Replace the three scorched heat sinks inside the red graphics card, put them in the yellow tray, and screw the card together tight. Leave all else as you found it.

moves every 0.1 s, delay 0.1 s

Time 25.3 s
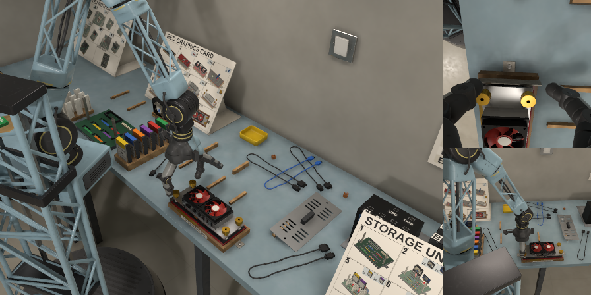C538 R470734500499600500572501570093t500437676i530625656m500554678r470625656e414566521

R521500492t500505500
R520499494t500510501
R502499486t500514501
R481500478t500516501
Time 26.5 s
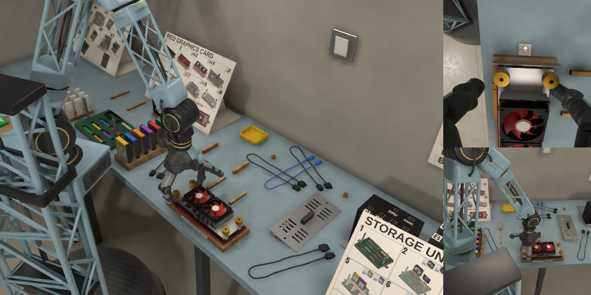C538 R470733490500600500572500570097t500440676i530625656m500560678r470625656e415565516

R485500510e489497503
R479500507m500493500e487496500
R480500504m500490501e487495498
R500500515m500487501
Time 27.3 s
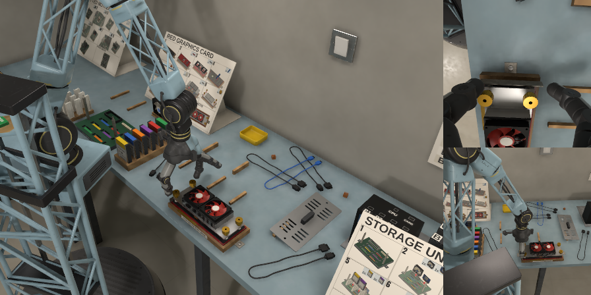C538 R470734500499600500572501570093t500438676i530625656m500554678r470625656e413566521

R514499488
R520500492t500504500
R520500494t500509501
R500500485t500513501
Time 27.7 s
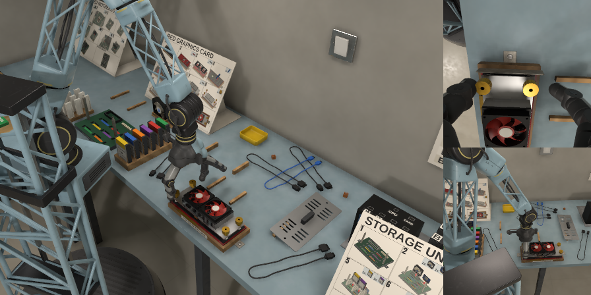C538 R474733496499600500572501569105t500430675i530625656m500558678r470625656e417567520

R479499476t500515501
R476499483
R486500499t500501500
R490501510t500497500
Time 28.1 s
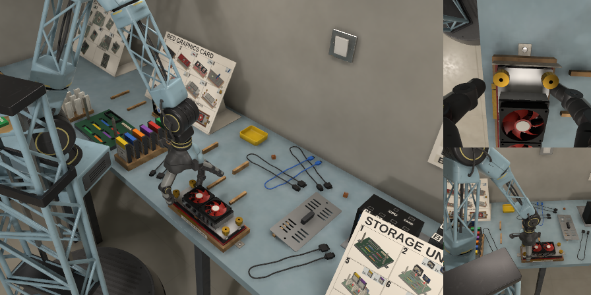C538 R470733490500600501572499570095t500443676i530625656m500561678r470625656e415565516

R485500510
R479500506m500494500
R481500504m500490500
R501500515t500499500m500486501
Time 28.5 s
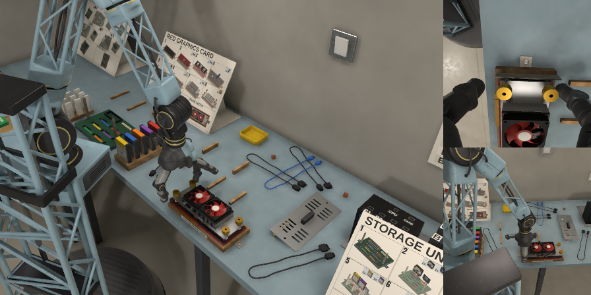C538 R464733493500600500572500570104t500440676i530625656m500567677r470625656e410563515

R523500526m500487501
R525501519m500495500e512507518
R514500501m500502500e509504507
R509499489m500504500e508502499
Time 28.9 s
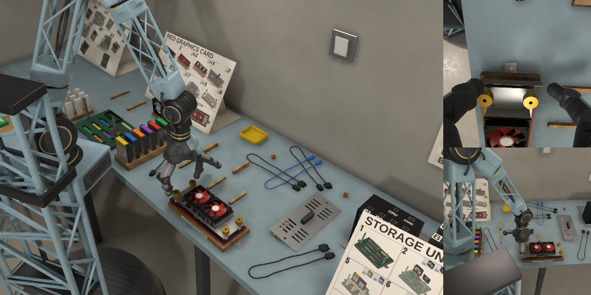C538 R470734501499600500572501570092t500439676i530625656m500554678r470625656e413565520

R514499488
R520500492t500504500
R520500494t500508501
R501500485t500513501
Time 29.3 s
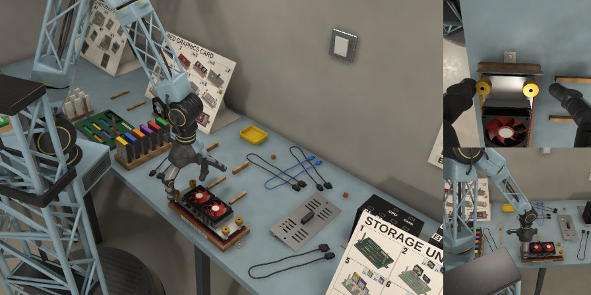C538 R475734496499600500572501569105t500429675i530625656m500558678r470625656e418567521

R479499476t500515501
R475499483t500508500
R486500499t500500501
R490501510t500497500
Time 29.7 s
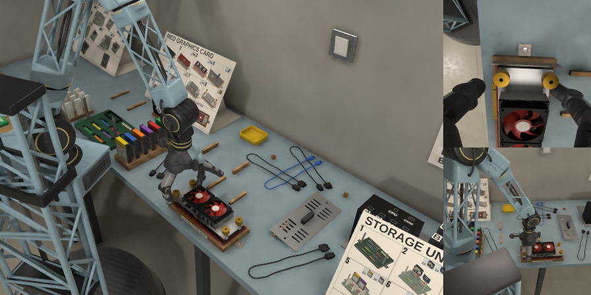C538 R470733490500600501572499570096t500443676i530625656m500562678r470625656e415565516

R485500511m500496500
R479500506m500493501
R481500504m500489501
R501500515m500486501
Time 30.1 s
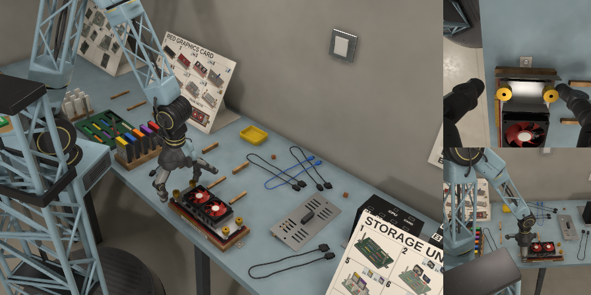C538 R465733493500600500572500570104t500440676i530625656m500568677r470625656e411564516

R523500526m500487500
R525501519m500496500
R514500501m500502500
R509499489m500504500
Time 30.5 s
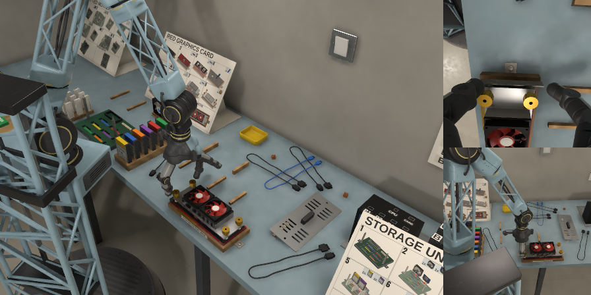C538 R470734501499600500572501570092t500439676i530625656m500554678r470625656e413565520

R514499488
R520499492
R520499495t500508501e511505505
R502500487t500512501m500501500
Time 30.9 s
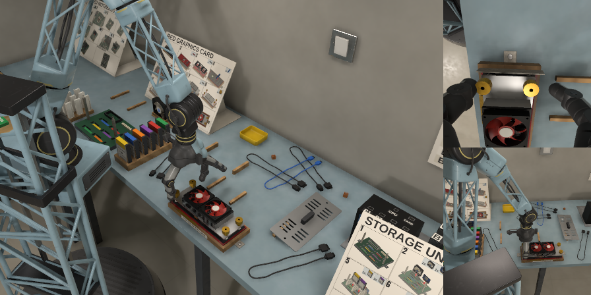C538 R474733496499600500572501569104t500430675i530625656m500558678r470625656e417566520

R482500478t500514501
R480499481
Rt500501500
R500501500t500497500
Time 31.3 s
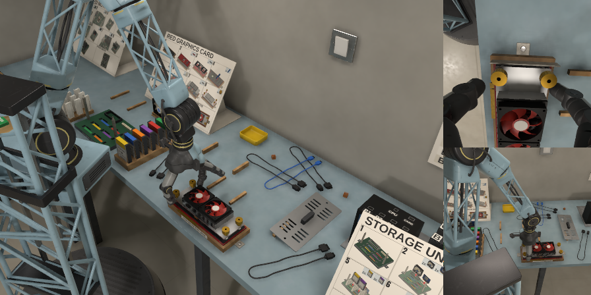C538 R471733489500600501572500570093t500443676i530625656m500559678r470625656e416565516

hold
R499500500
R497500503
R493500506
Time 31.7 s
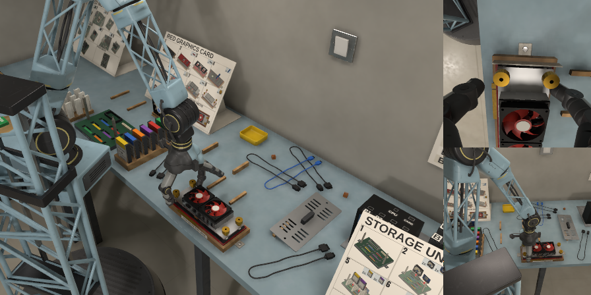C538 R471734490500600500572500570096t500440676i530625656m500559678r470625656e416565516

R489499508
R487500510
R483500508m500494500
R485500506m500491501
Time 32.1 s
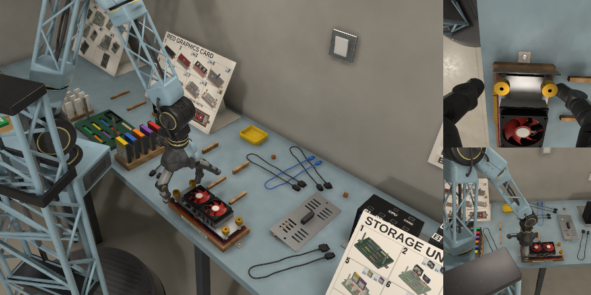C538 R467733493500600500572500569102t500440676i530625656m500565678r470625656e413564516

R501500516m500489501
R519500525m500489501
R521500517m500496500
R512500500m500501500
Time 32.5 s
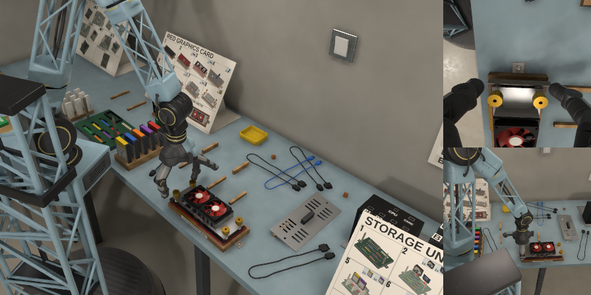C538 R468733499500600500572500570093t500440676i530625656m500556678r470625656e412565519

R510500490m500503500
R515500489
R521499492t500505501
R520499494t500510501
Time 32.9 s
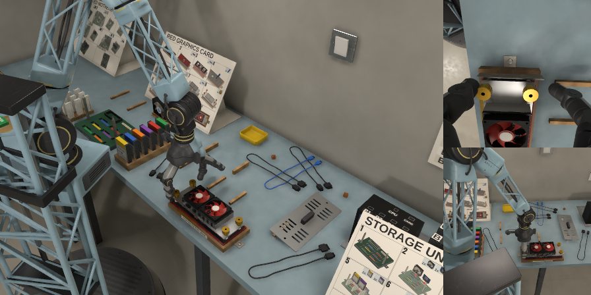C538 R473734497499600500572501569105t500430675i530625656m500558678r470625656e417567520

R502500486t500515501
R481500477t500517501
R479499481
R491499492t500501500
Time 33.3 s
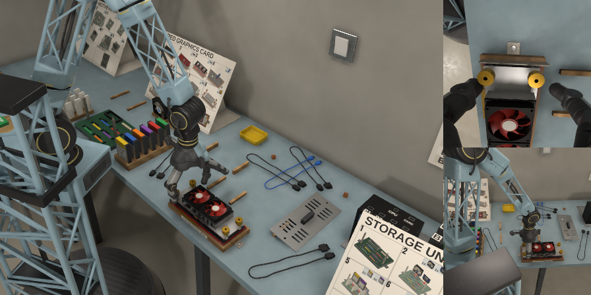C538 R473734491499600500572500570094t500441676i530625656m500558678r470625656e417566517

Rt500496500
hold
R500500501e501501505
R501500508
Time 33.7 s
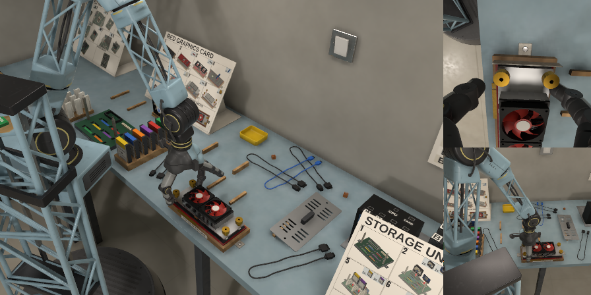C538 R471733489500600500572500570094t500441676i530625656m500558678r470625656e416565515

R500500514
R495500514
R491500512
R490500510
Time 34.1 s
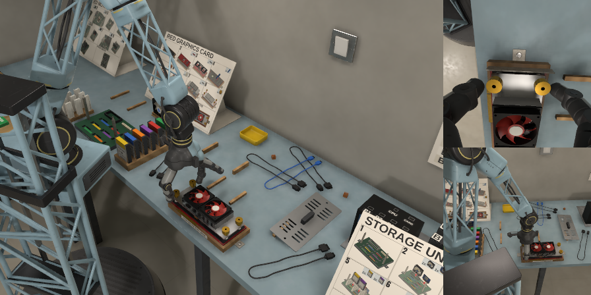C538 R470733494499600500572500570095t500440676i530625656m500558678r470625656e415565518

R492500509
R499500510
R506500509
R509500503
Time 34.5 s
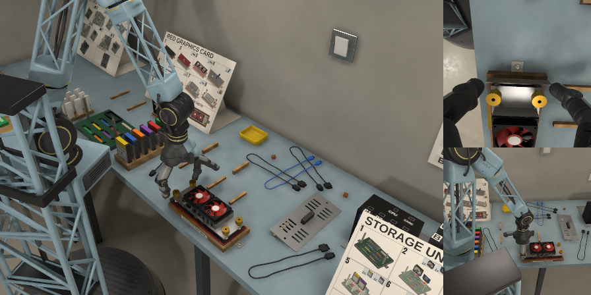C538 R468733499500600500572500570095t500440676i530625656m500558678r470625656e412565519

R508500495
R508500491
R510500490
R513499492
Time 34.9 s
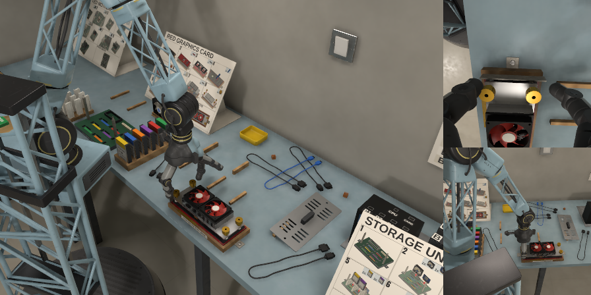C538 R471734497499600500572500569098t500437676i530625656m500558678r470625656e415566519

R512499492t500504500
R501500487
R489500482t500506501
R488500486t500503501
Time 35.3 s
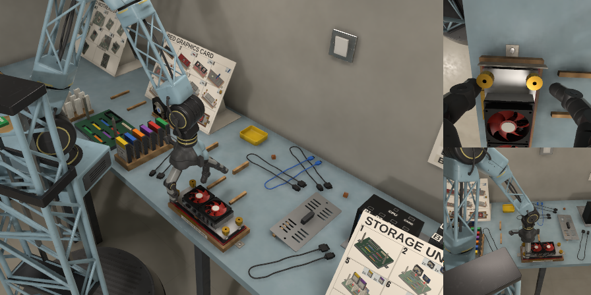C538 R474734493499600500572500570097t500438676i530625656m500558678r470625656e417566518

R495500494t500501500
Rt500499500
hold
R500499501
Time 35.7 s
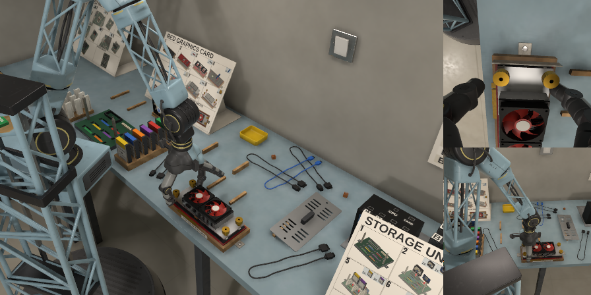C538 R471734489500600500572500570095t500440676i530625656m500558678r470625656e416566516

R502498505
R505496508
R504490506
R502485503500502500500t500501500m500499500
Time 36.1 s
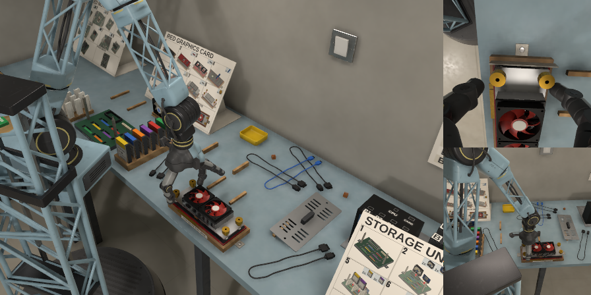C538 R472733491499600500572500570095t500440676i530625656m500558678r470625656e415565517

R500485502500506500500t500505500m500495500
R501489503500510500500t500508500m500492500
R502495504500512500500t500510500m500490500
R501499504500513500500t500508500m500489500
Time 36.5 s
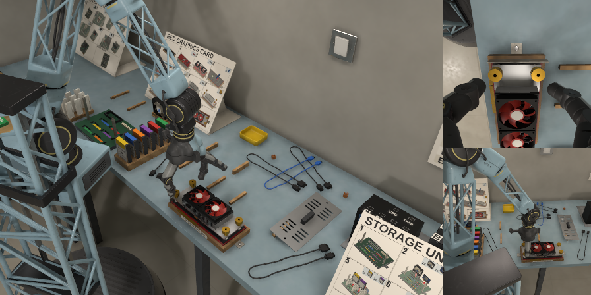C538 R473727493500600500579500562084t500445676i530625656m500552678r470625656e409563517

R502500504500513500500t500508500m500489500e501502510
R502500504500513500500t500509500m500488500
R502500504500512500500t500511500m500488500
R502500504500512500500t500512500m500488500
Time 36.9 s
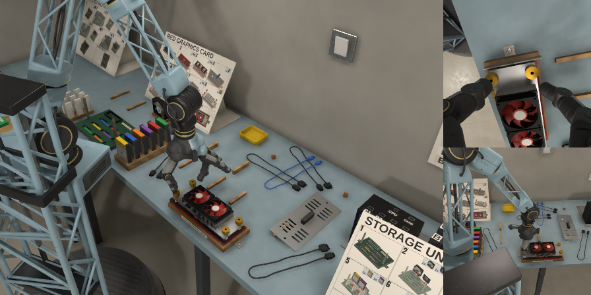C538 R473727494500600500589500546061t500455676i530625656m500539678r470625656e409564520

R502500504500513500500t500512500m500489500
R501501504500513500500t500512500m500494500
R501501504500513500500t500506500m500495500
R502500504500513500500t500506500
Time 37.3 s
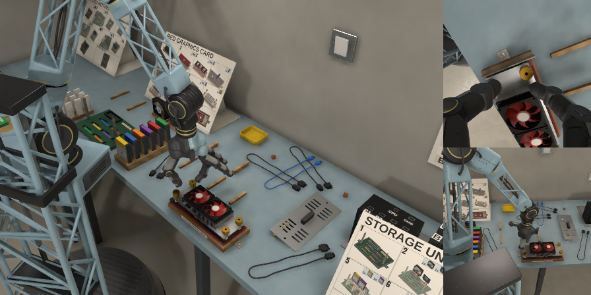C538 R474727496500600500595500530038t500467676i530625656m500528678r470625656e410565522

R502500504500513500500t500503499i500499501m500494499r500499501
R501500504500513500500m500499500
R501500504500513500500t500502500
R502500504500513500500t500501500
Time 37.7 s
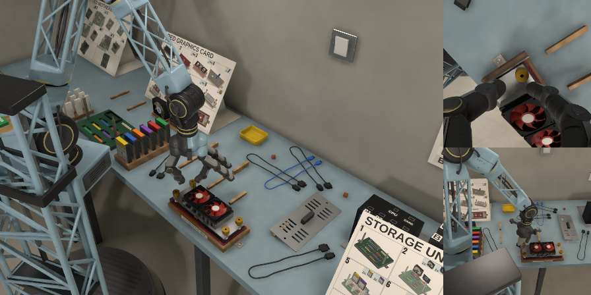C538 R475727498500600500600500508028t500472676i530624657m500523678r470624657e410566526

R502501504501513500500i500501500m500501500r500501500
R501502504501512500500
R501505504500512500500
R501510504500511500500
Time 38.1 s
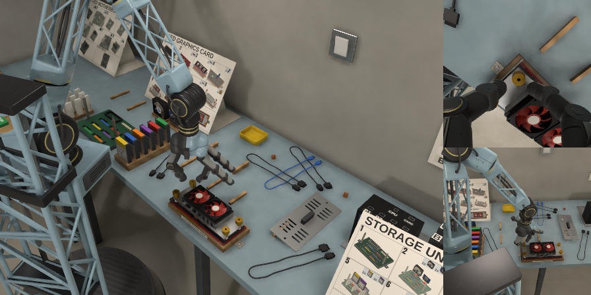C538 R476727499500600501599500489029t500473676i530625657m500525678r470625657e411567530

R501514502500506500500
R500514500500502500500t500502500m500498500
R500509500t500505500m500495500
Rm500495500
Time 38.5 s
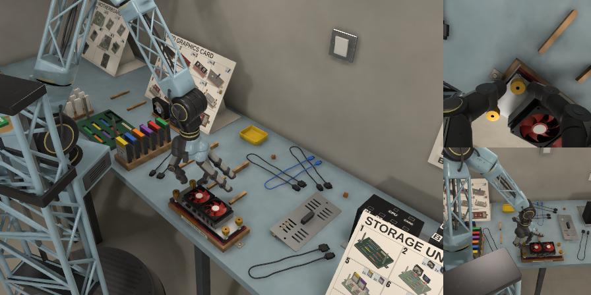C538 R476733500500600500598500481027t500473676i530624658m500524678r470624658e417570532

Rt500505500m500495500
Rt500502500m500499500
Rt500502499i500499500m500495498r500499500
Rt500504498i500497503m500491496r500497503
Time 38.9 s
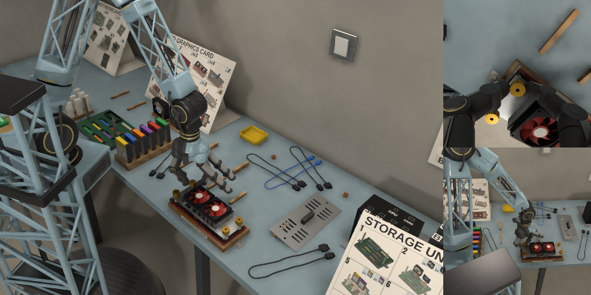C538 R476733500500600500598500481019t500478676i530624658m500520679r470624658e417570532

Rt500506497i500493506m500488495r500493506
R499500500500497500500t500505498i500492506r500492506
R499499500500481500500t500505498i500491507m500488496r500491507e499498494
R500499500500465500500i500493505r500493505
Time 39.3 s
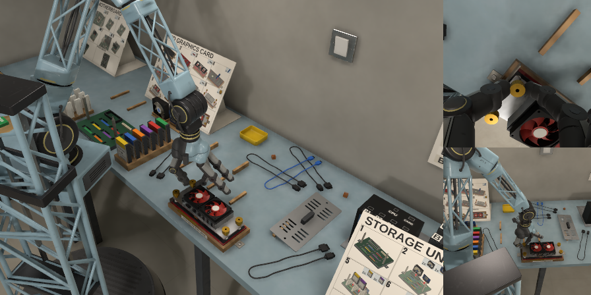C538 R476733500500600500599500486016t500480675i530615666m500519678r470615666e417569531

R500499500500456500500i500494504r500494504
R500499501500455500500
R499499501500458500500i500496502r500496502e498496487
R499499501500462500500i500496502r500496502e499498495
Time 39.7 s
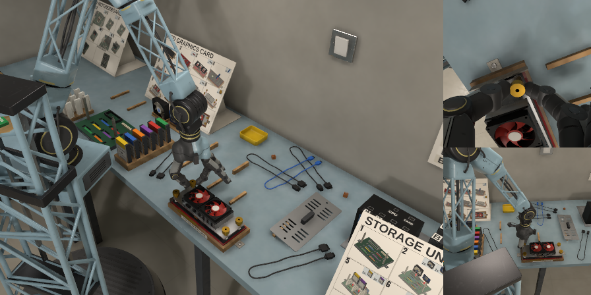C538 R476733500500600500588500547016t500479675i530607670m500518678r470607670e416567524

R499499501500464500500i500495502r500496502e499499498
R499499500500464500500i500495503m500489496r500495503e499500500
R499499501500467500500i500494503r500495503e499500500
R499497501500479500500
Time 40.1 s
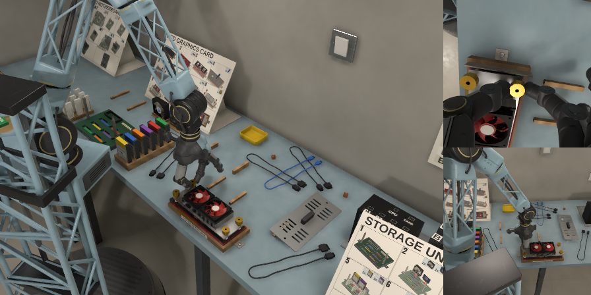C538 R476733500500600500556500583016t500479675i530602673m500518678r470603673e416567523

R499496500
R499496500t500506498i500497501
hold
hold
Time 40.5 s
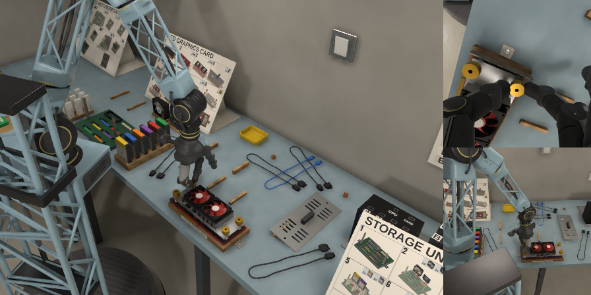C538 R476732501500600500540500592016t500479675i530596676m500518678r470599675e415567523

hold
R500501500t500503499m500495498
R500502500t500499500m500500501
R500502500m500501500
R499502500500503500500t500499500
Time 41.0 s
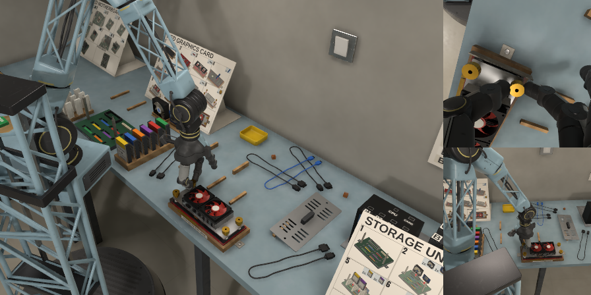C538 R476733501500600500540500591017t500478675i530595676m500519678r470599675e416567523

R500501500500518500500t500499500m500501499
R500500500500535500500t500498500m500501500
R500500500500544500500t500497500m500503500e500506521
R500500499500546500500t500497500
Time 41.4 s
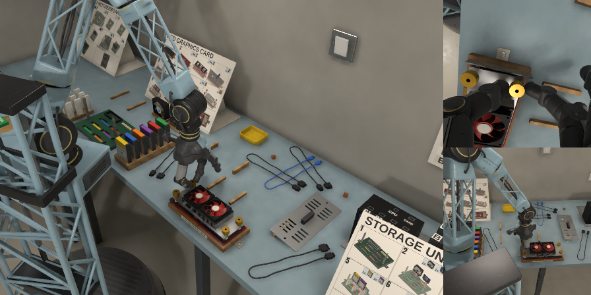C538 R476733501500600500569500572021t500476675i530595676m500521678r470599675e416568528

R500500499500545500500t500499500m500502500
R499500499500545500500i500511494m500502500r500509494
R500500500500545500500t500499500i500519489r500514491e502509526
R500500500500542500500t500500501i500527482m500498500r500524483
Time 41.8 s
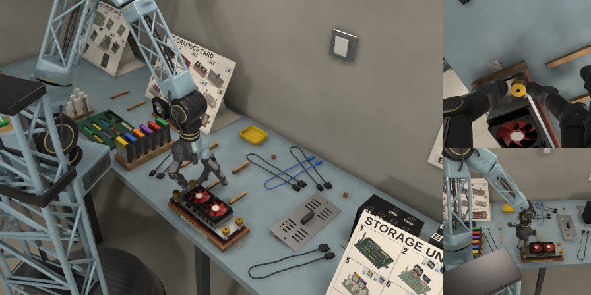C538 R476733500500600500599500513026t500475675i530601673m500524678r470604672e417571538

R500500500500526500500t500503501m500495500
hold
Rt500505500m500495500
Rt500501499m500498499
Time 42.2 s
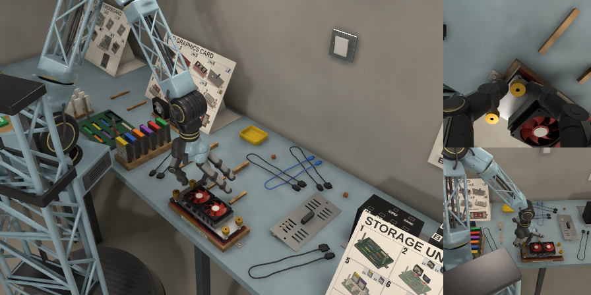C538 R476733500500600500598500481021t500476676i530624658m500521678r470624658e417573542

R500500500500500500500t500503499i500497502m500494498r500499501
Rt500505498i500493506m500490496r500494505
Ri500492506r500491508
R499500500500497500500t500506498i500492506m500489496
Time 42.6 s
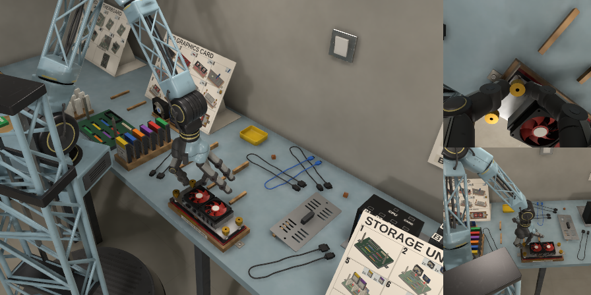C538 R476733500500600500598500481017t500479675i530619662m500519678r470619662e417573542

R499500501500481500500i500492506r500492506
R500500501500464500500i500492505r500492506
R500499500500456500500t500506498i500492505m500488496r500492505e499492478
R500499501500455500500i500492505r500494504
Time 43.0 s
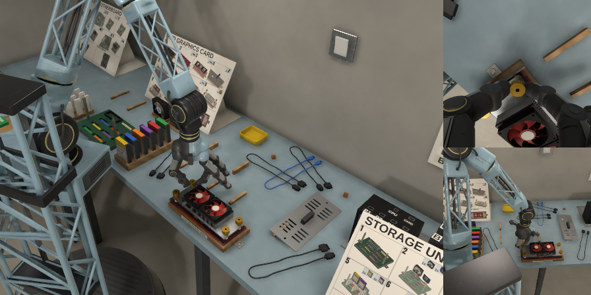C538 R476733500500600500599500516017t500479675i530610668m500519678r470611668e417571537

R500500501500455500500i500492505
R500500500500455500500i500492505r500495503
R499500501500455500500i500492504r500496502
R499499501500458500500
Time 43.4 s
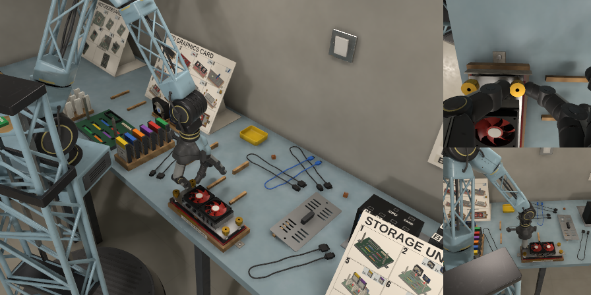C538 R476733501500600500561500580016t500479675i530599675m500519678r470604673e416567525

R499498500500474500500i500496502r500497501
R500496500500491500500r500496502
R500496501500499500500
R500498500t500505498i500499500m500491497r500496502
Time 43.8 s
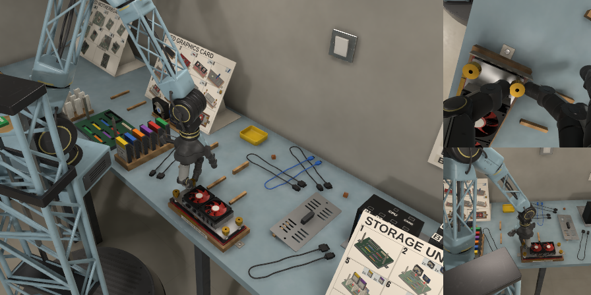C538 R476732501500600500540500592016t500479675i530595676m500518678r470600674e416566522

Rt500502499i500501499m500495498r500498501
Ri500506497m500496499r500502499
Rt500502500i500509496r500506497
R500498500i500510495m500497499r500508495
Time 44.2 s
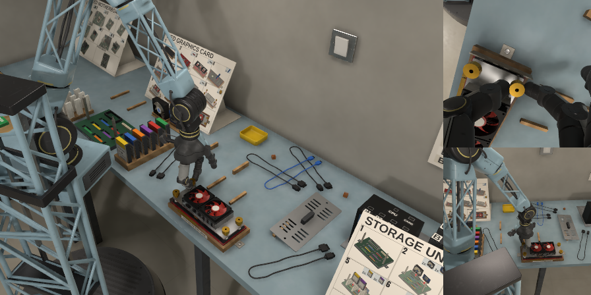C538 R476732501500600500540500592017t500478675i530600674m500519678r470601674e415566522

R500495501i500508496r500507495e494500503
R502491504500503500500i500506496r500506496
R505488509500507500500
R512489519500517500500
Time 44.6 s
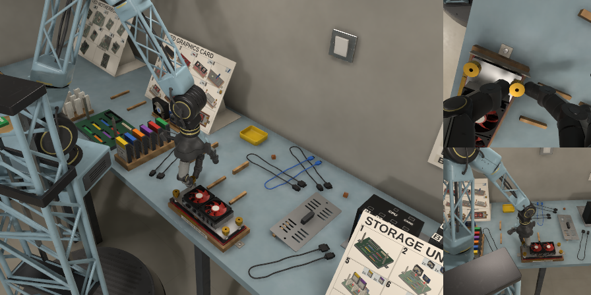C538 R477729502500600500543500590018t500478676i530608670m500519678r470608669e413566523

R520494527500528500500
R529505521500537501500
R534517506500541501500
R535526491500542500500
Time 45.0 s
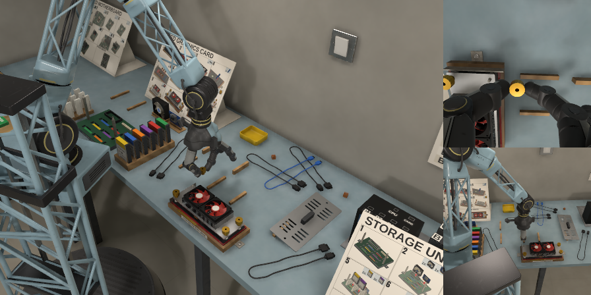C538 R488730510499600500582501557018t500478676i530609668m500519678r470609669e419572536

R533529483500539499500t500503499m500495499e547532525
R527525482501532499500e540529517
R521520485501524499500i500499501r500499501
R511515491500514499500
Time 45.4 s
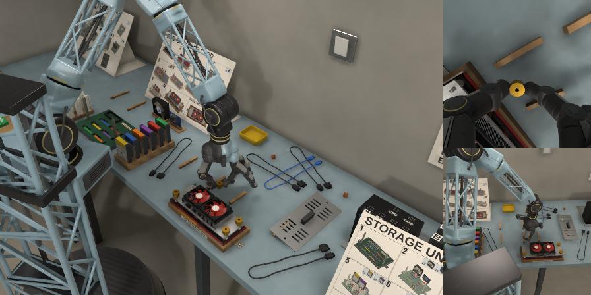C538 R500741504499600500599501512017t500478676i530609669m500519678r470609669e436584545

R504512496
R500507499
Rr500501499
Ri500501499
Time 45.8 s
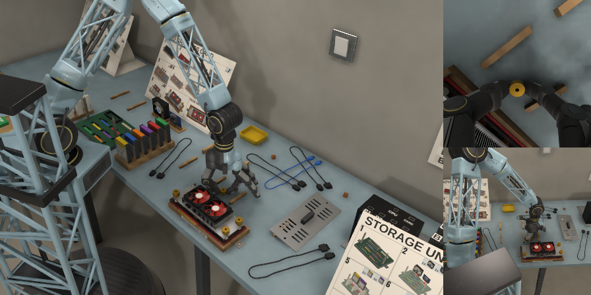C538 R501744503500600500600500508017t500478676i530608669m500519678r470608669e439587545

Rr500502499
Rt500502499m500497499
Rt500501500m500499500r500499500
R500499500t500499500i500499501m500501500r500498501
hold
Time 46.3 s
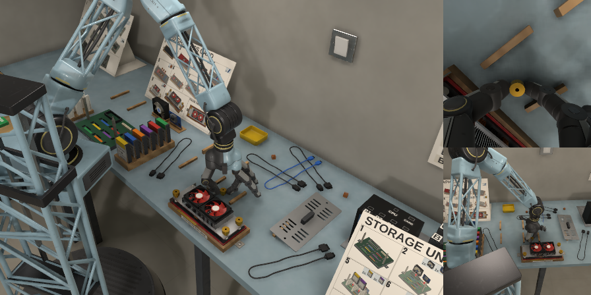C538 R501744503500600500600500508018t500478676i530609668m500519678r470609669e439586545

R500498500t500499500m500501500
R500492500t500498500
R498485500m500501500
R490478501500497500500t500496500m500504500
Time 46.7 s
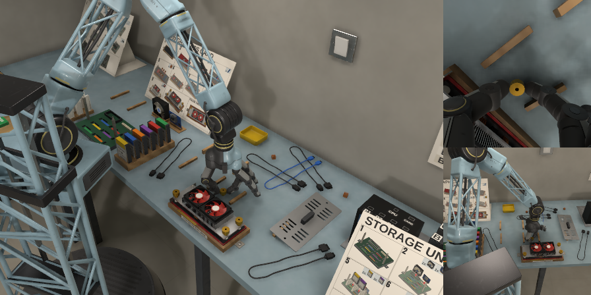C538 R501743503500600500600500508021t500477676i530608669m500521679r470608669e438586545

R479473502500494500500t500497500i500508494r500508495
R467473503500490500500i500512491r500512492
R458475504500487500500i500513491r500512491
R454478503500485501500i500509493r500508493e452471479
